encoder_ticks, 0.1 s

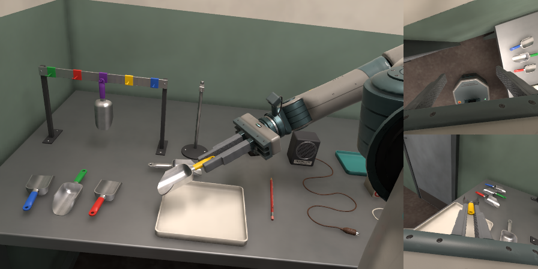R joints 78 121 -118 123 1 32 -125, 333 -482 119, 74 57 -37, 61 -79 0, 15. L joints 105 -5 -87 51 -79 101 -123, 687 -92 318, 0 0 -100, 0 -100 0, 128. Torso joints 680. Camera 271 155 543, 11 -87 -48, -98 -18 10
2930,3430,700,3444,2058,2409,628,15,3247,1994,1059,2629,1149,3196,652,128,680

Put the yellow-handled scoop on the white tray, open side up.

2981,3460,597,3436,2073,2449,546,0,3248,1992,1059,2623,1149,3197,648,128,678
